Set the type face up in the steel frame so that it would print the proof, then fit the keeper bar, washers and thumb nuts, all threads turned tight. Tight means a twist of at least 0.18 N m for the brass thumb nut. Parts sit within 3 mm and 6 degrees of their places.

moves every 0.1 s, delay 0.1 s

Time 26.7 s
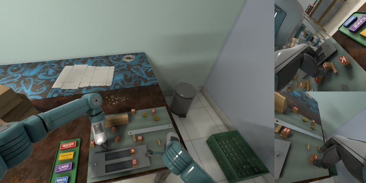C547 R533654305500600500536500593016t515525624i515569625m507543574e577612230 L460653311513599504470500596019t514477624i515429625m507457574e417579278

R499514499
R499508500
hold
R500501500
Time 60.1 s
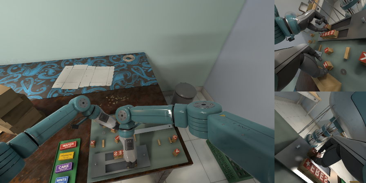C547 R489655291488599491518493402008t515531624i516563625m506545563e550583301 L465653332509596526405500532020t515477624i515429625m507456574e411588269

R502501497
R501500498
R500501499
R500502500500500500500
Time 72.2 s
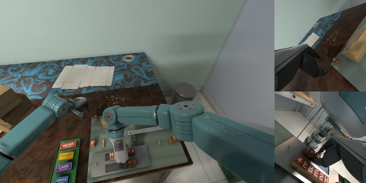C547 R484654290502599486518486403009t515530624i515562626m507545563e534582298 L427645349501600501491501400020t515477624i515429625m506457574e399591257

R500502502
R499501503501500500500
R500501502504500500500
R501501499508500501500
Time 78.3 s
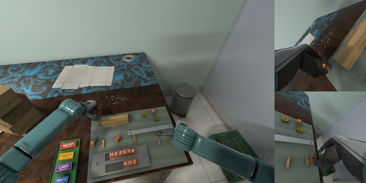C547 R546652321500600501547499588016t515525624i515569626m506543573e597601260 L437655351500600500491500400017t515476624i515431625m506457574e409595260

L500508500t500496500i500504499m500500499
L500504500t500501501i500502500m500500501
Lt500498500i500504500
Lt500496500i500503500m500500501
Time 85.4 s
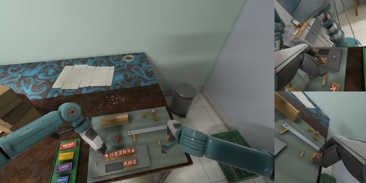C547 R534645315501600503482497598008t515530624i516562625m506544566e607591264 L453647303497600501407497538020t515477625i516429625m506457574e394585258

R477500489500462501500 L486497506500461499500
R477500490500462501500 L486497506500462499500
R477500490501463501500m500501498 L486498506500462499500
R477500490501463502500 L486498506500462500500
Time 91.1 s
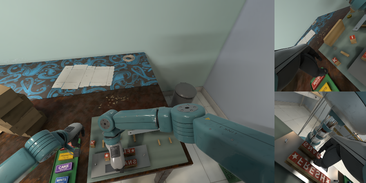C547 R480656289500600500518500402015t515526624i516567626m506545563e535583298 L433645312500600500497500400020t515477625i516429625m506457574e389596228

hold
Rm500500506
Rm500501504
Rm500501504
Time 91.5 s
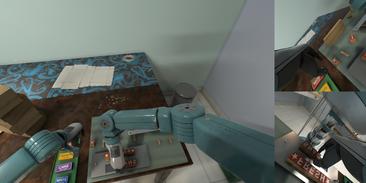C547 R480656289500600500518500402016t515525624i516569626m506544570e535583298 L433645312500600500497500400020t515477625i516429625m506457574e389596228

Rm500500502
Rm500500502
R500496500m500500502
R500491500
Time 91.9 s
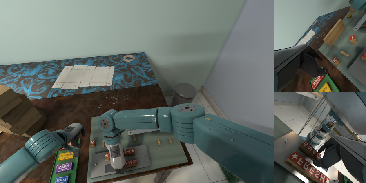C547 R480655289500600500518500402016t515525624i516569626m506544573e535583298 L433645312500600500497500400020t515477625i516429625m506457574e389596228

R500487500
R501485500m500500501
R500487500
R500491500
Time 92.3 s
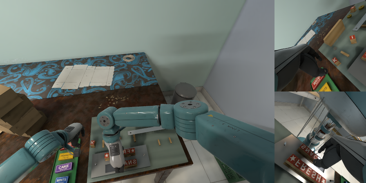C547 R480649289500600500518500402016t515525624i516569626m506544574e537581300 L433645312500600500497500400020t515477625i516429625m506457574e389596228

R500495500
hold
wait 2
R501500500 L501500500
R503500500 L503500500 B500502500
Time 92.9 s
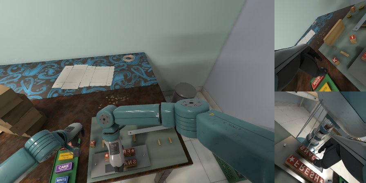C547 R480648289500600500518500402016t515525624i516569626m506544574e537580300 L433645312500600500497500400020t515477625i516429625m506457574e389596228

R505500501 L506500501 B500505500
R507500501 L507500501 B500508500
R509500502 L509500502 B500510500
R512501502 L512500502 B500512500
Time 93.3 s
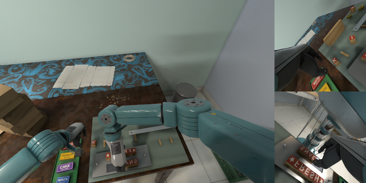C547 R482648289500600500518500402016t515525624i516569626m506544574e540581301 L435645312500600500497500400020t515477625i516429625m506457574e390598229

R513500503 L513500503 B500513500
R514500503 L514500503 B500514500
R514500503 L514500502 B500515500
R515500502 L515500502 B500515500
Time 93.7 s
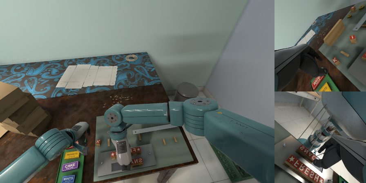C547 R488648290500600500518500402016t515525624i516569626m506544574e546581302 L441645313500600500497500400020t515477625i516429625m506457574e394600231

R514500502 L514500502 B500514500
R514500503e513496503 L513500503 B500513500
R512500503 L512500503 B500512500
R510500502 L510500502 B500510500
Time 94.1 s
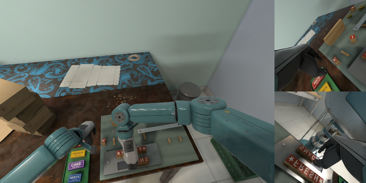C547 R494648292500600500518500402016t515525624i516569626m506544574e551580303 L447645314500600500497500400020t515477625i516429625m506457574e399602234

R508501501 L508500501 B500508500
R506500501 L506500501 B500505500
L504500501
R501500500
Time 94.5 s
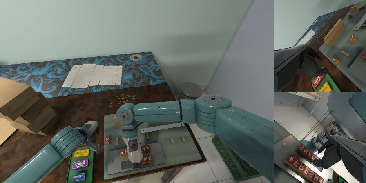C547 R497649292500600500518500402016t515525624i516569626m506544574e554580304 L450646315500600500497500400020t515477625i516429625m506457574e401603235

hold
hold
hold
R500498501500501500500t500497501i500502500 L500498500
R502496503500504499500 L501497500
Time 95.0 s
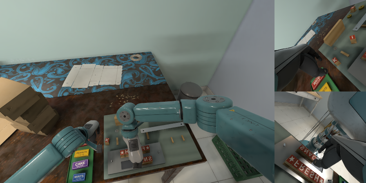C547 R497648292500600500518500402017t515525624i516569626m506544574e554580304 L450645315500600500497500400020t515477625i516429625m506457574e401603235

R506494510500512498500t500498500 L504496501
R509493518500522496500 L509498501
R513495525500531495500 L516507503
R516499529499536494500 L520515504
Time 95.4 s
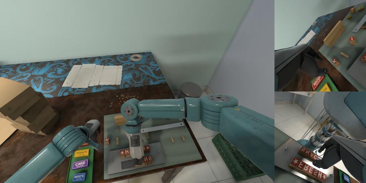C547 R500646298504600500495500400019t515523624i516571626m506544574e561579304 L452645315500600500497500400020t515477625i516429625m506457574e404604237

R517501530498537494500 L519518503
R517502531497538494500e525496498 L514517502
R517502532497538494500 L508512501
R518503532496538495500 L503507500
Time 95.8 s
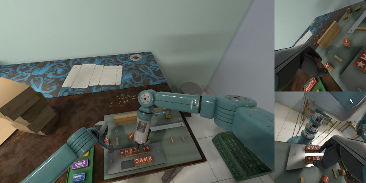C547 R507646310511599492443499418019t515523624i516571626m506544574e572578303 L459652317500600500497500400020t515477625i516429625m506457574e410607238

R518503531495537496500
R518503531495537496500
R518503532494538497500
R518503532494538498500e519498494
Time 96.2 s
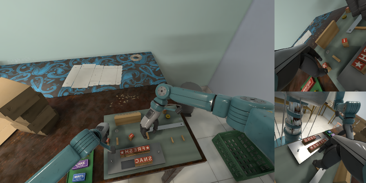C547 R516647325508597476406500467019t515523624i516571626m506544574e580578300 L460653317500600500497500400020t515477625i516429625m506457574e410607237

R519503531494538499500
R519502531494538500500
R520503530494538501500
R520504530494537501500
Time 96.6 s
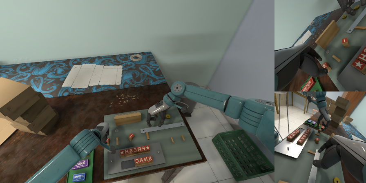C547 R522648336495594467401500515019t515523624i516571626m506544574e588578297 L460653317500600500497500400020t515477625i516429625m506457574e410607237

R520503530494537502500
R520503530495538504500e517498490
R520503529495538505500
R520503528496538505500
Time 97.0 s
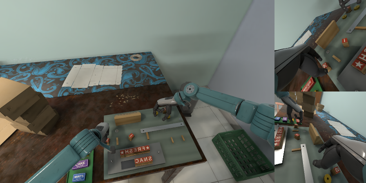C547 R530650349472591468424500565019t515523624i516571626m506544574e595578293 L460653317500600500497500400020t515477625i516429625m506457574e410607237

R519504527496537505500
R518505526497535505500
R515506522498530505500
R511506517500523504500
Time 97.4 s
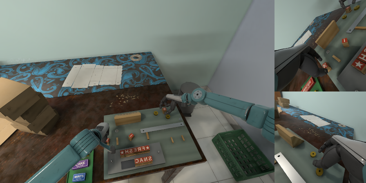C547 R537651361453586483467500594019t515523624i516571626m506544574e599578290 L460653317500600500497500400020t515477625i516429625m506457574e410607237

R506505510500514502500e501494503
R503503504500507501500
hold
hold
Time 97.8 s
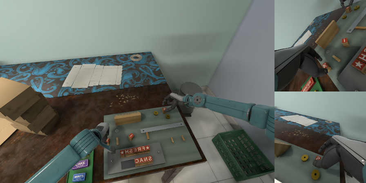C547 R539653365447585492485500599019t515523624i516571626m506544574e599576291 L460653317500600500497500400020t515477625i516429625m506457574e410607237

hold
L500508500t500494500i499505500
L500515500500500499500i500511500
L500514500t500494500i500508500
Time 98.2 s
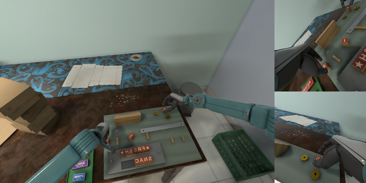C547 R539653365448585492485500599019t515523624i516571626m506544574e599576291 L460655317500600500497500400016t515475625i515431626m506457574e411608237

L500508500t500495500i500506500
Lt500499500i500502500
L500502500t500496499i500505499m500500499
Lt501492497i502509497m500500497
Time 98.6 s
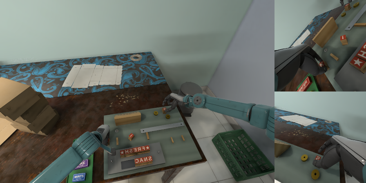C547 R539653365448585492485500599019t515523624i516571626m506544574e599576291 L460658317501600500497500400010t515472625i515437626m506457574e411608236

L500499500t501489497i502511496
L500493499500501500500m500500497
L501486499501504500500t501489497i501511497m500500497
L504479497501513500500i501510497m500500497
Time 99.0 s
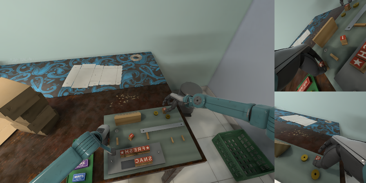C547 R539653365448585492485500599019t515523624i516571626m506544574e599576291 L460656317501600500496500400008t515471624i516439625m507456571e410607237

L508476493501523500500m500500497
L511480490501531500500
L513487489502536499500m500500497
L513492488502538499500
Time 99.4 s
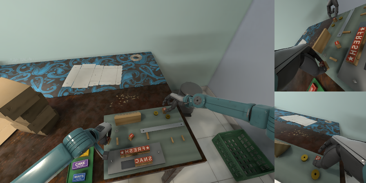C547 R539653365448585492485500599019t515523624i516571626m506544574e599576291 L464648314500600502461502408008t515471624i515439625m507456568e400601240

L513494488501539498500i502511497m500500497
L513497488500540498500
R500500501 L513498489501539498500m500500497
L513499489501539498500
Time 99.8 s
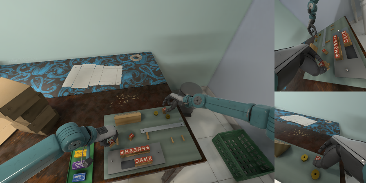C547 R539653365448585492485500599019t515523624i516571626m506544574e599576291 L469645308504600503417504444008t515471624i516439626m507456565e393592248

L514500489500539498500
L514500489500539498500m500499499
L514500489500539498500
L514499489499540498500
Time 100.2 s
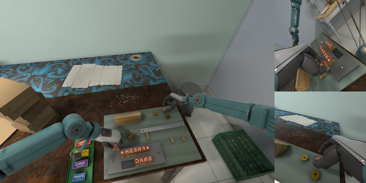C547 R539653365448585492485500599019t515523624i516571626m506544574e599576291 L475645304507600501400507497008t515471624i516439626m507456563e397588259

L514499488499540498500
L514500489499539498500
L514501489499539498500
L514501489499539499500
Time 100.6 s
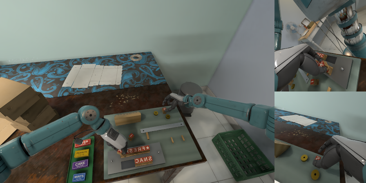C547 R539653365448585492485500599019t515523624i516571626m506544574e599576291 L481645299509599495415510551009t515471624i516439626m507455562e410587270

L514503489499539499500
L514506489499538499500
L513508490499536499500
L511511492499529500500
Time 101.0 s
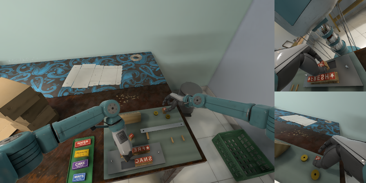C547 R539653365448585492485500599019t515523624i516571626m506544574e599576291 L487647294506599489456513589009t515471624i516439626m507455562e429585277

L508513494500522500500
L504512496500513500500
L502509498
L501505500500501500500
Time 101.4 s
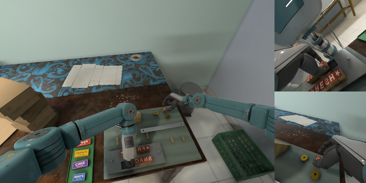C547 R539653365448585492485500599019t515523624i516571626m506544574e599576291 L490652291503599486482514597009t515471624i516439626m507455562e439585278

L500501500
hold
hold
hold
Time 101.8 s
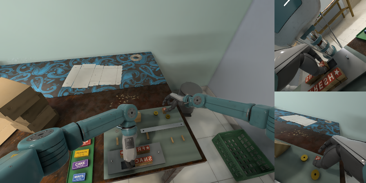C547 R539653365448585492485500599019t515523624i516571626m506544574e599576291 L490653291503599486482514597009t515471624i516439626m507455562e439585278

hold
hold
L504504501498500500500
L508506502496500500500
L507506501
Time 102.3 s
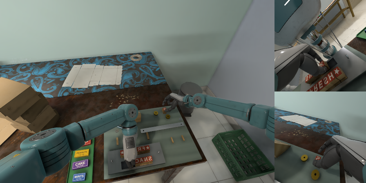C547 R539653365448585492485500599019t515523624i516571626m506544574e599576291 L491654292503599484482517597009t515471624i516439626m507455562e444585278

L503504500
L499502502
L499501503
L500501502504500501500
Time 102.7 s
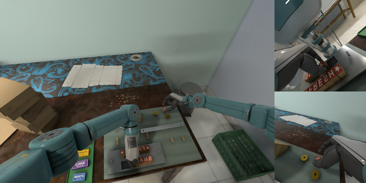C547 R539653365448585492485500599019t515523624i516571626m506544574e599576291 L492655292503598483482517597008t515470624i516438626m507455562e447585278

L501501499508500502500e486500502
L502502497509500502500
L503502497509500501500
L502502498506500501500
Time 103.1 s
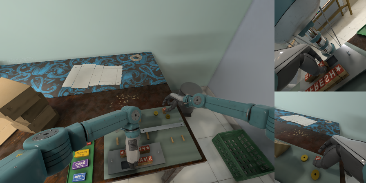C547 R539653365448585492484500599019t515523624i516571626m506544574e599576291 L493656292501600494482506598008t515470624i516438626m507455562e441585278

L502501499
L501501499
hold
hold
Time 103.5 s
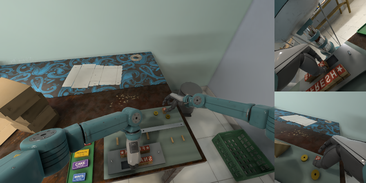C547 R539653365448585492485500599019t515523624i516571626m506544574e599576291 L493656291500600496482504598008t516470624i516438626m507455562e440585278

R501508500t500503500i499496500 Lt501492498i501509497
R501516500t500508500i499494500 Lt500497499i500503499
R500515500t500510500i500494500 Lt500501500i500499500
R500509500t500504500i500493500 Lt500501500i500498500
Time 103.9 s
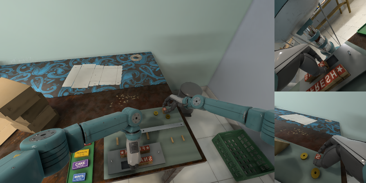C547 R539658365447585492484500599009t515530624i515565626m506544574e596581290 L493656291500600496482504598011t516472624i516437626m507455562e440586278

R500504500t500504500i501494500 Lt500502500i500498500
Rt500501500i500496499 L500499500t500502500i500498500
Rt501506498i501493497m500500498 L500493500t500505500i500494500m500500502
R500500500499500500500t501510497i501490497m500500497 L499486502500499500500t500503500i500495500m500501506
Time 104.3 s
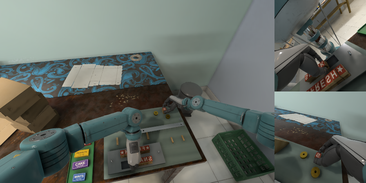C547 R539658365448585492485500599009t515530625i515563626m506544574e595582290 L493655291500600496482504598014t516474624i516434626m507455563e440585278

R499496499i502490497 L495484507500493500500t500501500m500501508
R498491498499500500500t501511497m500500497 L490485514500486500500m500501507
R493486491496498499500m500500497 L483488523500477500500m499500506
R485484482493497499500i501490497m500500497 L477489531501470500500m499500502
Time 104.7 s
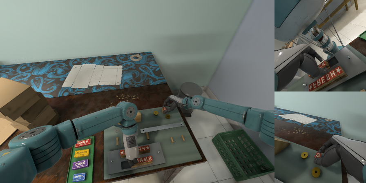C547 R538655363448585489483503599008t515531624i516563625m506544570e598578291 L489649297501600497463503593017t516475624i516431626m507457571e432584279

R476485470488496498500m500500497e508473512 L474491534501466500500m500500502e465494498
R469487461485495498500e504477511 L474492535501465500500m500500502
R466490455485495498500m500500497e501485508 L475492535501465500500
R465492452487495498500 L475492535500466500500
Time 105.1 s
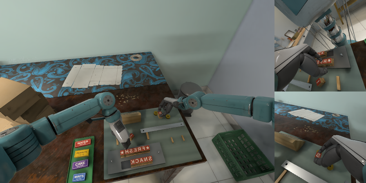C547 R526650347452582470477521595008t515531624i515562625m507544567e600568295 L478645312502600499423502563017t516475624i516431626m506457574e418581277

R464493452490496499500m500500497 L474493535500466501500
R464493451494497499500 L474493534501465501500
R464493450499498500500m500500497 L475493534501465501500
R464493449504500501500 L475493535501466500500
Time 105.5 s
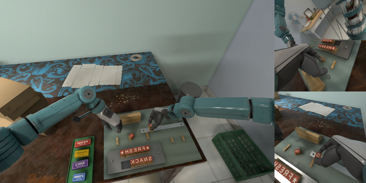C547 R512647326455580461473530592008t515531624i515563625m507544564e600570294 L467642326501600500402501517017t516475624i516431626m506457574e409580274

R465493449509502502500 L475493535501466500500
R465493450514503503500 L475495534500466501500e486494496
R465494450518503504500 L476499533500467501500e490494498
R467497452519504504500 L478504530501470501500
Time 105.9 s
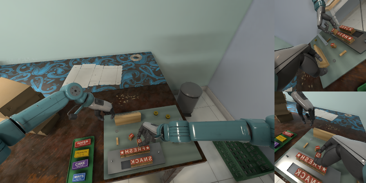C547 R497644305452585478476512596008t515531624i515563625m507544563e597585285 L457640341500600500405500468017t516475624i516431626m506457574e404578273

R471503457519505504500 L484509522501478500500
R475510464517505504500e478537466 L490513513500486500500
R484515476512503503500 L496512507
R492517489506501502500 L499509503500498501500
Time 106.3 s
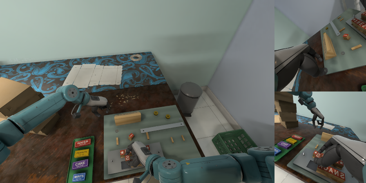C547 R486648290446584501482487598008t515531624i515563625m507544562e589601271 L452644348500600500415500447017t516475624i516431626m506457574e405579273

R498516497
R499512499
R500507500
hold
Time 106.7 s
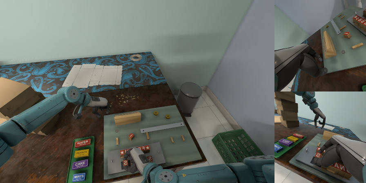C547 R486653289446584502482487598008t515531624i515563625m507544562e588603268 L452645348500600500415500447017t516475624i516431626m506457574e406579273

hold
hold
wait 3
R503504501501500500500 Lt499502500i499498500
R505507502
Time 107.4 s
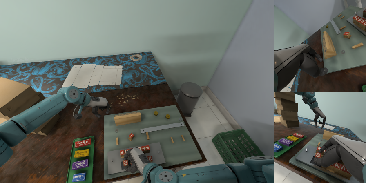C547 R487654290446584502482486597008t515531624i515563625m507544562e588602268 L452645348500600500415500447018t515476624i515430626m506457574e406579273

R505507501
R502504500 Lt500501500
R501502498
R500501497
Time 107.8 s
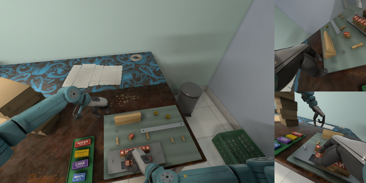C547 R488655290446584502482486597008t515531624i515563625m507544562e589602267 L452645348500600500415500447019t515477624i515429626m506457574e406579273

R500501499496500499500
R500501502493500498500
R501502504491500498500
R502502505491500498500
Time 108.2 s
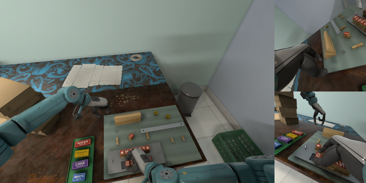C547 R488656290447585495482494598008t515531624i515563625m507544562e589602270 L452645348500600500415500447019t515477624i515429626m506457574e406579273

R502501503494500499500
R502500502e501496506
R501501501
hold
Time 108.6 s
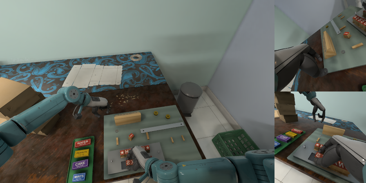C547 R488657291448585491482500598008t516531624i515563625m507544562e589600272 L452645348500600500415500447019t515477624i515429626m506457574e406579273

hold
Rt500510497m500501500
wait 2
Rt500505499i501495499
Rt500501500i500501500m500499500
Rt500499500
Rt500499500i500502500
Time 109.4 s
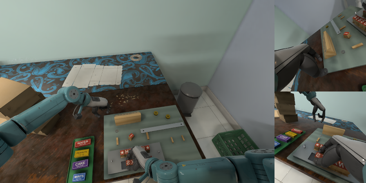C547 R488657291448585491482500598010t516529624i515564626m507544562e589600272 L452645348500600500415500447019t515477624i515429626m506457574e406580273

Rt500498500i500502500
Rt500498500i500503500
Rt500496500i500503500
Rt500497500
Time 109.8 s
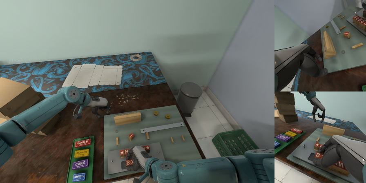C547 R488657291448585491482500598014t516527624i515567626m507544562e589600272 L452645348500600500415500447019t515477624i515429626m506457574e406580273

Rt500499500i500502500m500499504
Rm500499507
Rm500498507
Rm500500506
